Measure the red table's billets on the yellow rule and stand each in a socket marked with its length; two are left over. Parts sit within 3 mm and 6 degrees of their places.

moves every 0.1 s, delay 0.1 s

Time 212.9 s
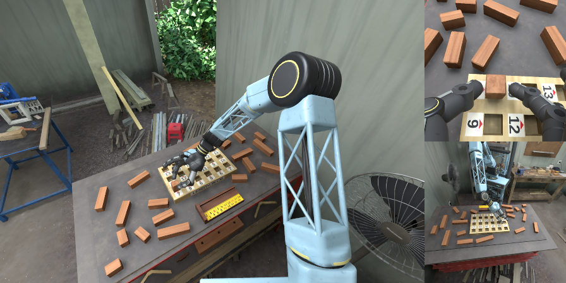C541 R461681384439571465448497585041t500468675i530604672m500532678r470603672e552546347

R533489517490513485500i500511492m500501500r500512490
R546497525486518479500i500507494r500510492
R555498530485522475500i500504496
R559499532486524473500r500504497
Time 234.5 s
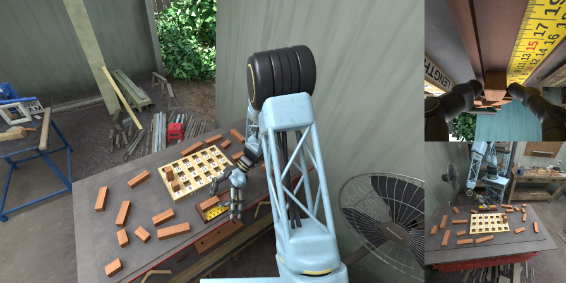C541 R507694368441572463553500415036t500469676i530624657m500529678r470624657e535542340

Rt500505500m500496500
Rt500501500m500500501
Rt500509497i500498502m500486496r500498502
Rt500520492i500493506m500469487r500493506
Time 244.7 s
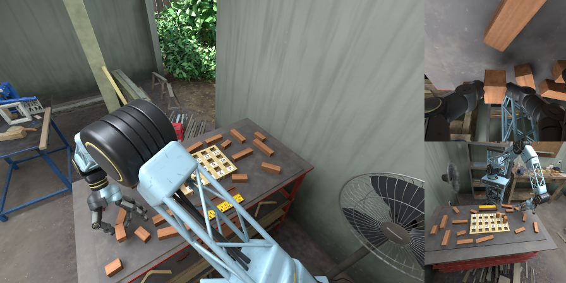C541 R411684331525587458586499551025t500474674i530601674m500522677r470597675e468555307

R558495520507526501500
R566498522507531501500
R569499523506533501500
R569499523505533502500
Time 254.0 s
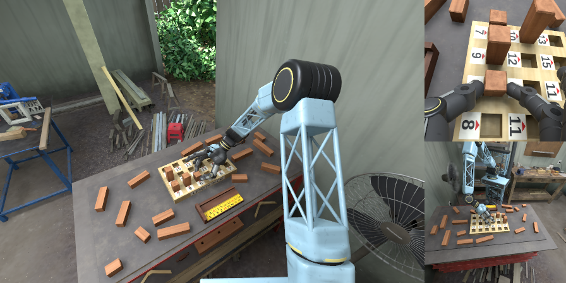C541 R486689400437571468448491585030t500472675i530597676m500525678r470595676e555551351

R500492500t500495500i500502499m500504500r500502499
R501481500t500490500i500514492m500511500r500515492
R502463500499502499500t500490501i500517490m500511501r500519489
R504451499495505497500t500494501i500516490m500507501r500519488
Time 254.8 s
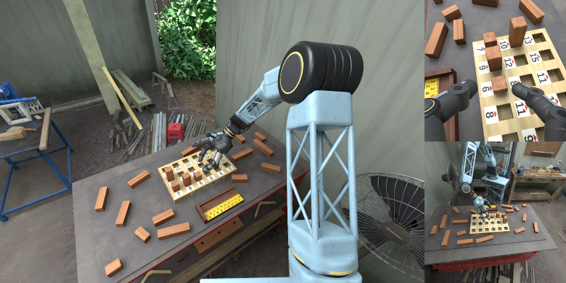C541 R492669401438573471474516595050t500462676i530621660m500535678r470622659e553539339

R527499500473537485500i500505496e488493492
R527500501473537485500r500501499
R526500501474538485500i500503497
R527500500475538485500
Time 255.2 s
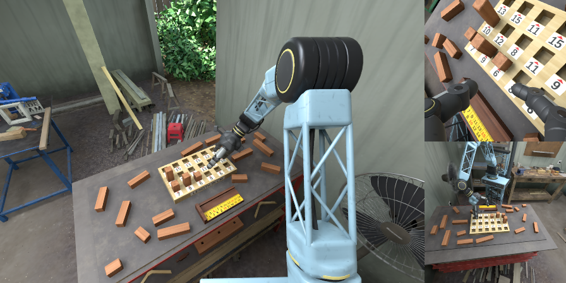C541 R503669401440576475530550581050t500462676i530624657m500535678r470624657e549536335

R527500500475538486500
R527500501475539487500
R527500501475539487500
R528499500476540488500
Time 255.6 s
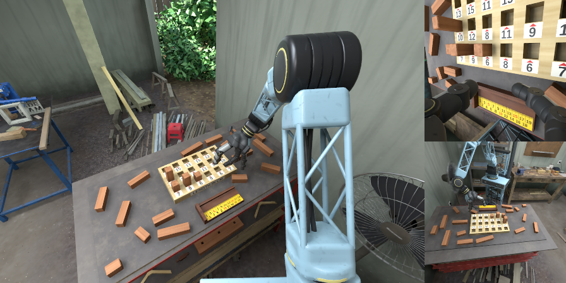C541 R514669401443580479574561530050t500462676i530625657m500535678r470624657e546534332

R527499500477540488500
R527499500477540489500
R527500501477541490500
R527501501477541490500e489500499
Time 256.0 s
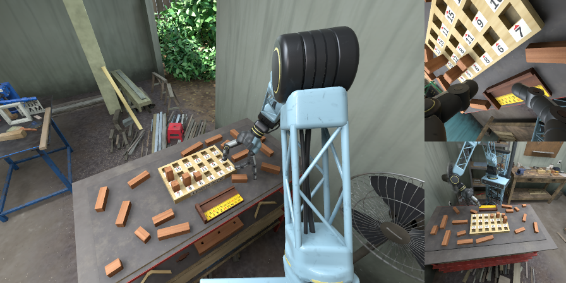C541 R526669402446583484581546465050t500462676i530625657m500535678r470624657e544532330

R528505500477542490500
R527511500477544491500
R526522501479542492500
R523536501482535493500
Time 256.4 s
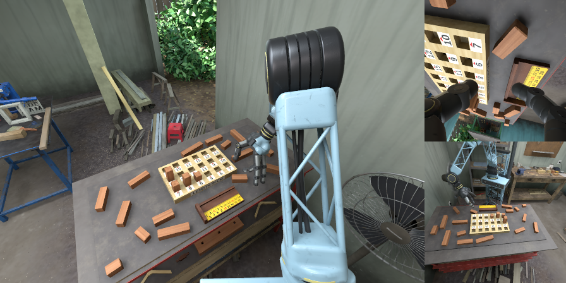C541 R537672402449585489546516413050t500462676i530625657m500535678r470624657e540533331

R515540501487524495500
R508531500494512497500
R503516499499504499500
hold
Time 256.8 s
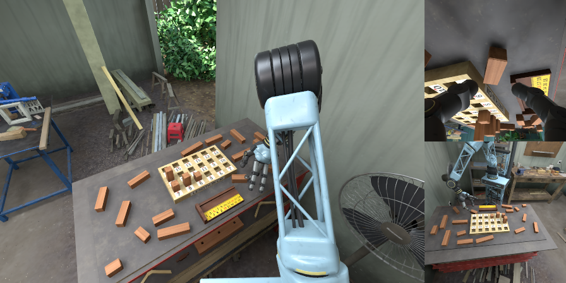C541 R543686402451587491518500402050t500462676i530625657m500535678r470624657e538540339

R500501500
hold
hold
R501505500t500503500m500497500
R501511500t500507500m500494500
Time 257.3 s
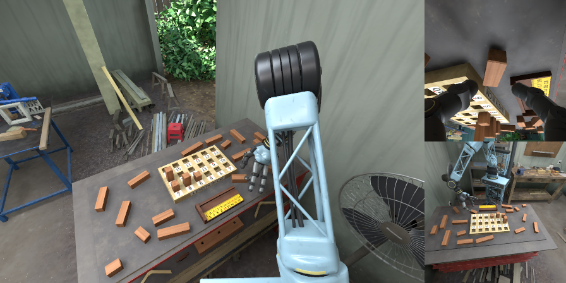C541 R543686402451587491518500402049t500462676i530625657m500535678r470624657e538541340

R502519500t500510500m500491500
R501523500t500511500m500489500
R501520500t500504499i500499501m500495499r500499501
R500514500t500513496i500495505m500481494r500495504
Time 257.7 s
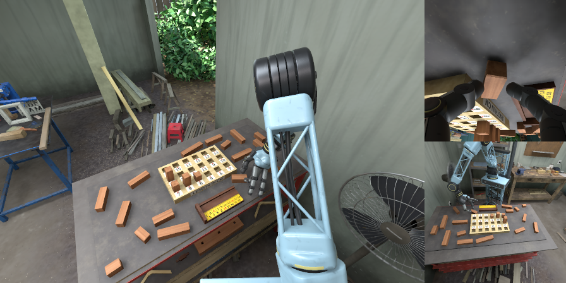C541 R543694402451587491518500402029t500472676i530625657m500525678r470624657e539544344

R500507500t500504499i500500501m500495499r500500501
Rt500515496i500496503m500479493r500496503
Rt500526490i500496504m500463483r500494505
Rt500530487i500492506m500456477r500492506
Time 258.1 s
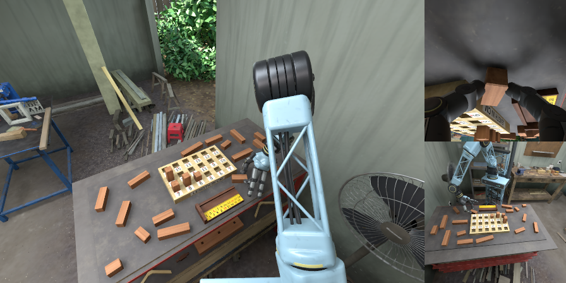C541 R543697402451587491518500402027t500474675i530620661m500524677r470621660e540547346

Ri500493505r500492506
Ri500492506m500456477r500492505
R500500499t500529487i500492505r500492505
R500493499i500493505r500492505
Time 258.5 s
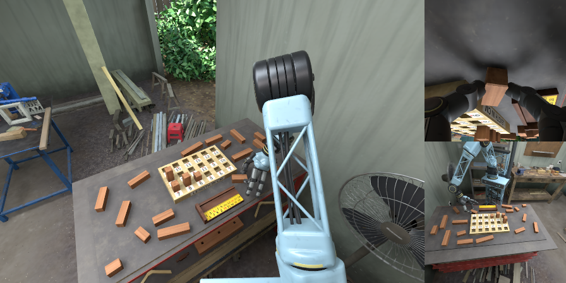C541 R543697402451587491518500402025t500475675i530611668m500523677r470611667e539546346

R497484497500499500500i500496502r500492505
R487475489500495499500i500496502r500492504e489483481
R475472478500490499500i500499501r500492504e483478473
R460481465500485499500i500496502r500493504
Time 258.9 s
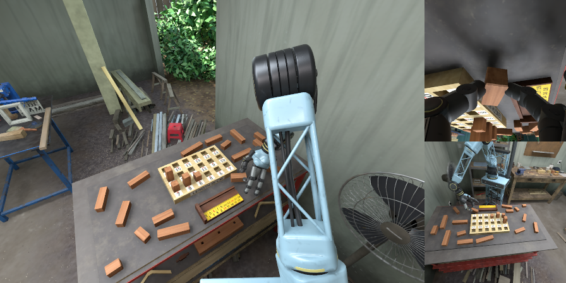C541 R540690399452587489523500403025t500475675i530604672m500523677r470601673e538543342

R451492455500482499500i500497501
R446499450500479500500i500502498r500496502
R446500451499479500500
R450501455499481501500
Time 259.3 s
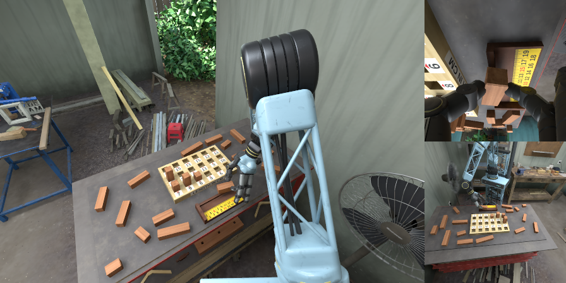C541 R521686381457588478547501412025t500475675i530599676m500523677r470595676e530534330

R456502460499483501500
R471508473499489501500
R486514487499494501500
R497516497
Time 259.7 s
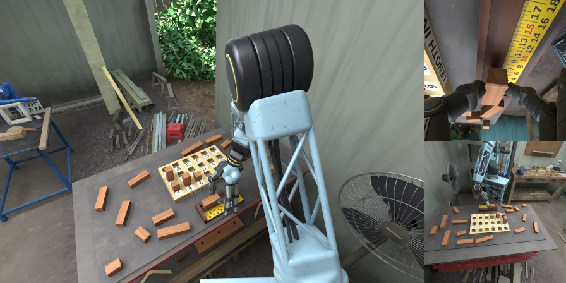C541 R505688367462587469564501423025t500475675i530601674m500523677r470594676e523531324

R500511500
R500505500
hold
hold
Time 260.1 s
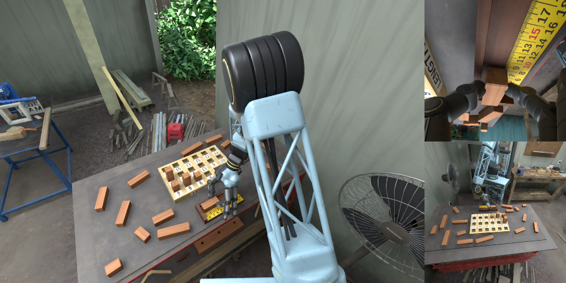C541 R505692366462587468565501424025t500475675i530601674m500523677r470594676e522534327

hold
R496500499t500522491i500505497m500466484
R493501499499501501500t500508497i500502499m500487496
R494500500t500499500i500500501m500500501
Rm500501500
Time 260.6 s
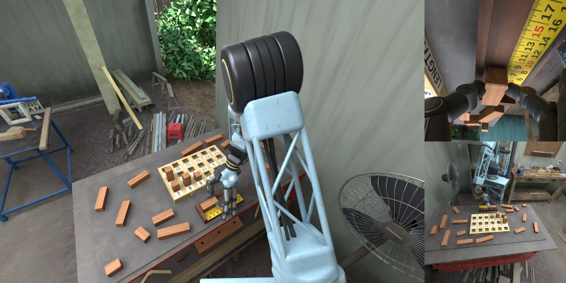C541 R503693366461586468564500423026t500474675i530602674m500524677r470594676e521534327

hold
Rt500499500i500498501m500500499
R501501500499502502500t500497500i500502499m500502500r500506497
R502501500497504505500t500496500m500503500
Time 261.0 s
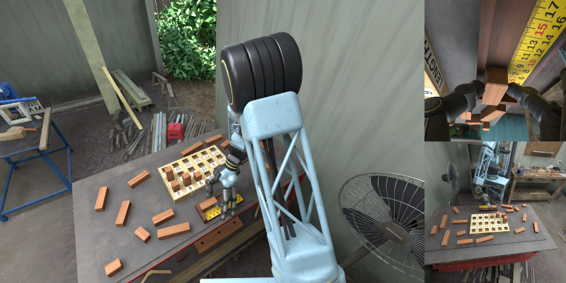C541 R503693366461586468564500423031t500472675i530601675m500526678r470594676e521534327

R505502501493507510500t500496500
R507503502490509513500t500498500i500507496r500506497
R506503502491508512500i500513491r500515492
R503502502494505508500i500515489m500501500r500518489
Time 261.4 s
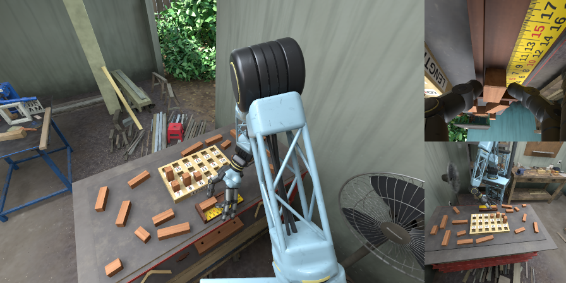C541 R504693366448578465557500418037t500468675i530604673m500529678r470601673e527538335

R501501501498502504500i500513490r500515489
Rt500499500i500511491r500511491
R500500499500500501500
Ri500504496r500505496
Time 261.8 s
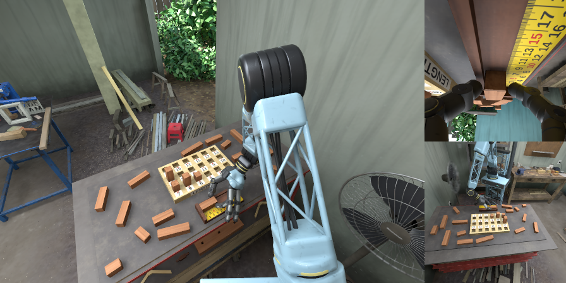C541 R505694367441572463553500415038t500468676i530620661m500530678r470619661e530542339

Rt500501500i500502498m500499500
R500500499499500501500t500504500m500495500
hold
Rt500504500m500495500
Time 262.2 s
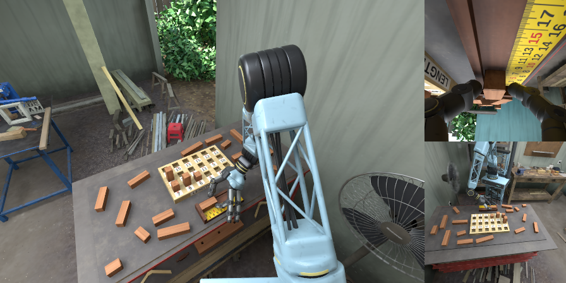C541 R504694366440571463553500415036t500469676i530624657m500528678r470625657e530542340

Rt500504500m500495500
Rt500499500m500499500
Rt500510497i500497503m500484494r500497503
Rt500521492i500493506m500467485r500493506
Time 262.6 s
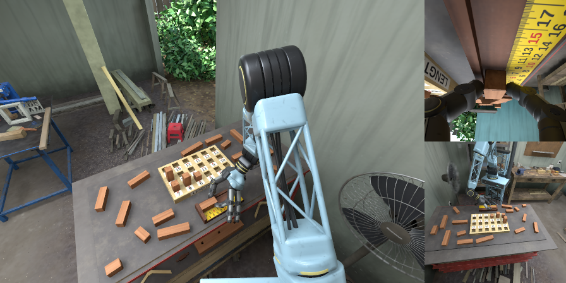C541 R504694366440571463553500415030t500471676i530624657m500524678r470625657e531542340

R499499500t500530487i500493506m500457477r500493506
R500494500i500492506r500492506
R501485502501499501500t500530487i500492506m500458477r500492506e499492491
R499465507506493504500i500492506r500492506
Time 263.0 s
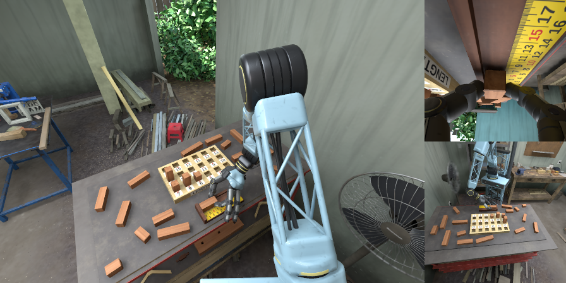C541 R504692366440571463553500415025t500474675i530616664m500522677r470616664e531541339

R495447513513485508500i500492505r500492505
R491439520522474514500i500492505m500457477r500492505
R487443526528466518500i500492505r500492505
R485462530531463519500i500492505r500492504
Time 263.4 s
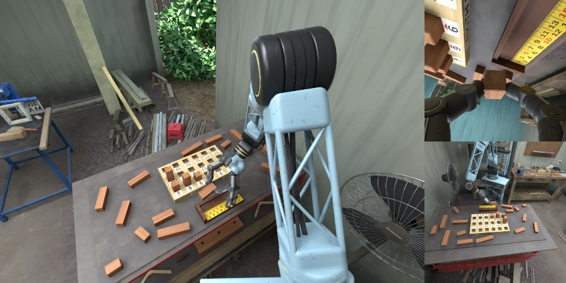C541 R502671373440571463571527435025t500474675i530606671m500522677r470606671e534532329

R485480529531464519500
R485494528530464519500
R485499528529464519500i500499500r500495502
R485500528530464520500
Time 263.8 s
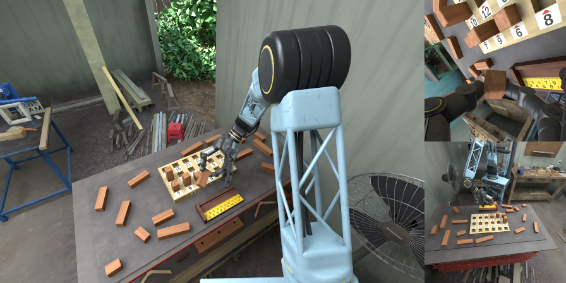C541 R496663385441571462578563497025t500474675i530599675m500522677r470599674e538531328

R485500528530465520500
R486500528530465519500i500498501e506513517
R486500528530465519500e506513517
R485500528531465519500e508514517
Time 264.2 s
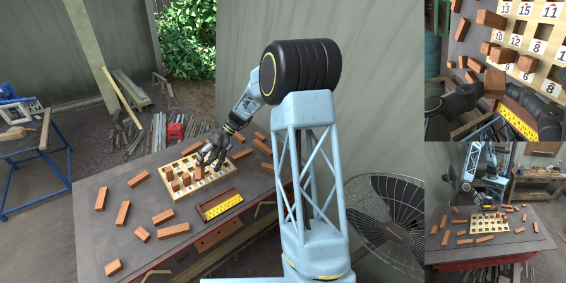C541 R489663396441571461543568559025t500474675i530598675m500522677r470595676e541537336

R486500528531465519500e510515518
R486501527530465519500e510517519
R486503528530465520500e510519520
R486507528530465520500
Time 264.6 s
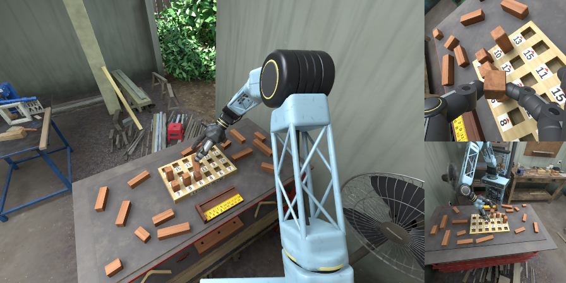C541 R483664408441571462487539591025t500474675i530597676m500522677r470595676e544543343

R489516523526471516500
R491526517519478512500
R495526509511488507500
R498519504
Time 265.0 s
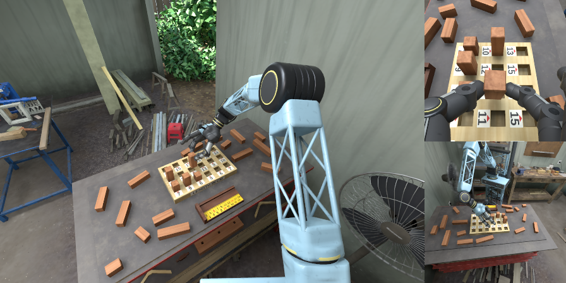C541 R479671416440570461447502585025t500474675i530597676m500522677r470595676e548553353

R500508500
R500502499
hold
hold
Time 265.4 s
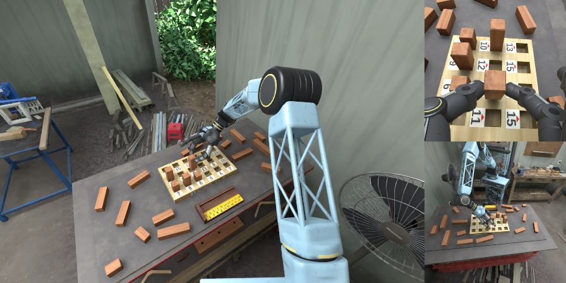C541 R479675417440570462447500585025t500474675i530597676m500522677r470595676e548556355

R496500497501500500500
R493501496502500500500
R493502496
R497503498
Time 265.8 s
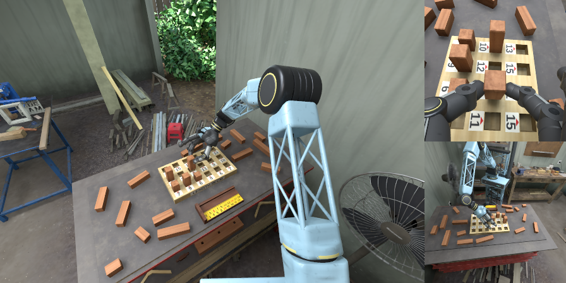C541 R477675416440571463447499585025t500474675i530597676m500522677r470595676e548555354

R500505500
R501505501
R501505500
R501506500
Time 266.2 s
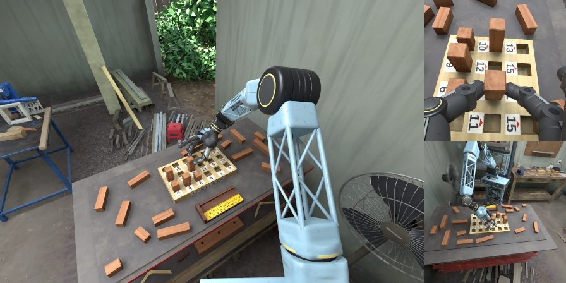C541 R476677416440571463447499585025t500474675i530597676m500522677r470595676e547556355

R500508500
R500509500
hold
hold
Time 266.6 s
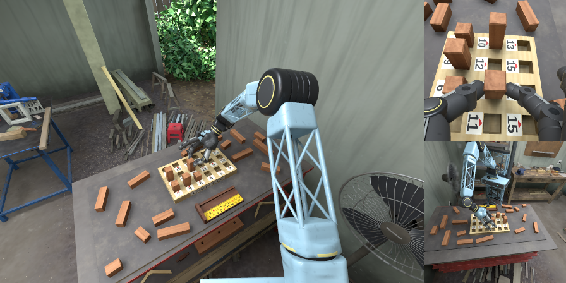C541 R476681416440571463447499585025t500474675i530597676m500522677r470595676e547557356

R500499500
R500500500
R500501500t500522491i500499500m500467484
R500506500t500508498m500488496
R500511500t500499500i500501500m500500501
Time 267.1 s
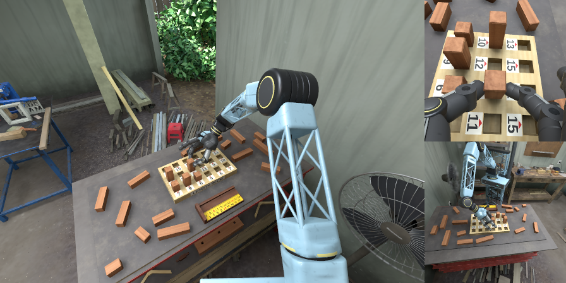C541 R476681416440571463447498585025t500474675i530597676m500522677r470595676e547558356

R500509500i500501500m500500501
Rt500499500m500500499
Rm500500499
R500499500t500497500m500502499
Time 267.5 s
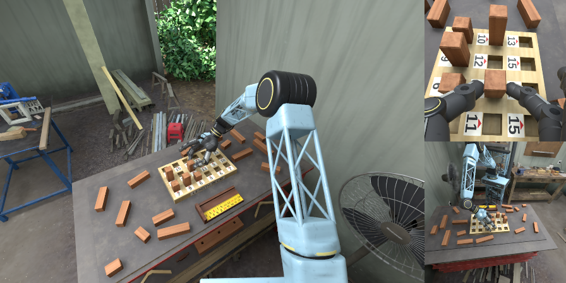C541 R476684416440571463447498585030t500472675i530597676m500525678r470595676e547560358

R500493500t500492500i500509495m500508500r500510495
R500482499t500489500i500515491m500511500r500519489
R499461497500501499500t500493500i500520487m500508500r500520488
R495444492499502496500i500515490m500504500r500518488
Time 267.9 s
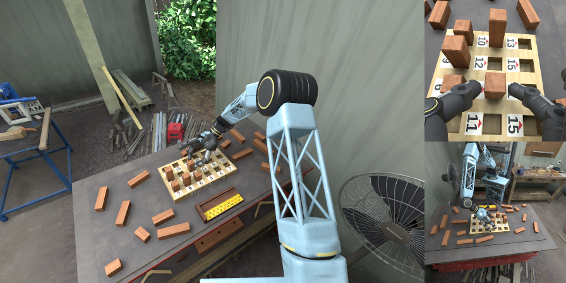C541 R476681416440571463447499585043t500466675i530605672m500531678r470604672e548558356

R485445476497505488500i500512490r500511492
R475460461496507481500i500507494r500507494
R469478454496509478500i500505496r500504497
R471490455497510477500
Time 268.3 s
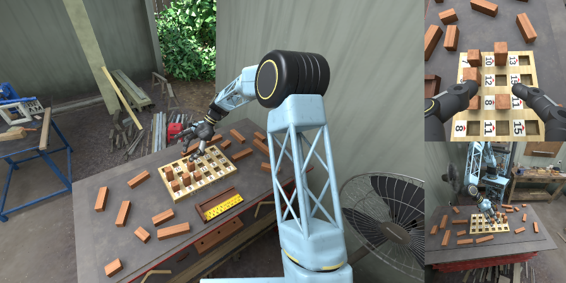C541 R471661407448578465453509588050t500462675i530621660m500535678r470622660e541542341

R473498457497510478500i500501499
R472499458498509478500
R472499458499509479500
R473499459499510479500
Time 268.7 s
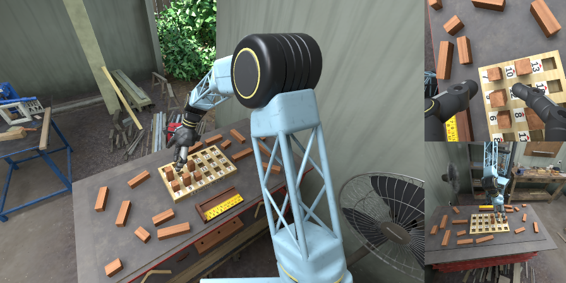C541 R460659389470590468472524593050t500462675i530624658m500535678r470624657e526532326

R474500459500510480500
R473500459501510480500
R473500458502510480500
R473502458503510479500
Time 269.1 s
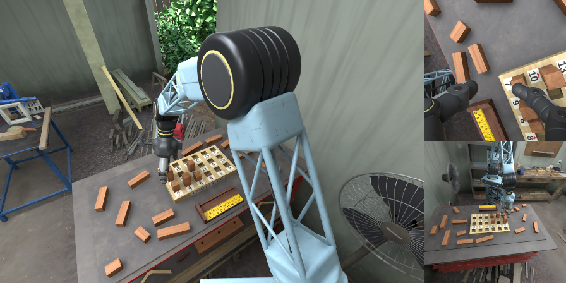C541 R450659372492595470494529595050t500462675i530624657m500535678r470624657e512529314

R473506458503511479500
R472510458504511479500
R471520457505511479500
R470531455506511479500r500500499
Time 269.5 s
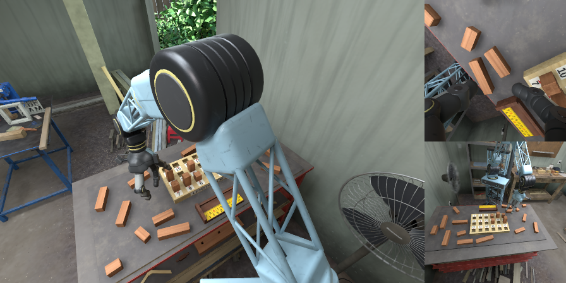C541 R440661355516595475517523596050t500462675i530624657m500535678r470624657e498531305

R471542455506511479500
R473548459507510481500r500501499
R479549467506508485500
R488537480504505491500
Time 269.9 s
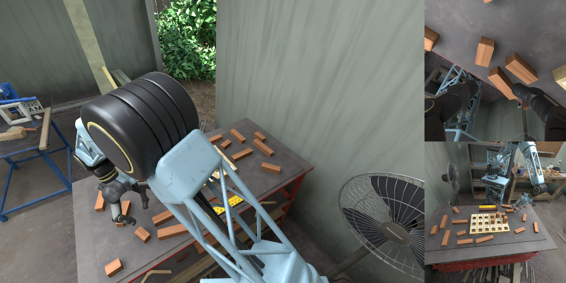C541 R428676337540589479536506593050t500462675i530624657m500535678r470624657e476543299

R496521493
R501507500
hold
hold
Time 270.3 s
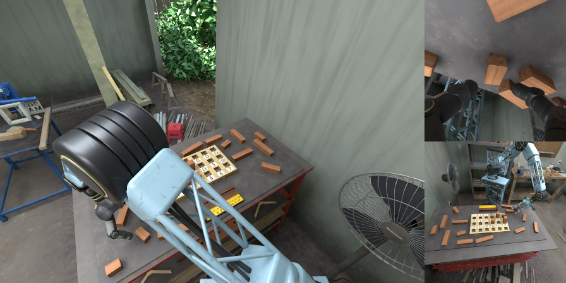C541 R425687332546586480540499591050t500462675i530624657m500535678r470625657e466551297

hold
hold
R501505500t500501500m500499500
R502510500t500505500m500495500
R502517500500501500500t500508500m500492500
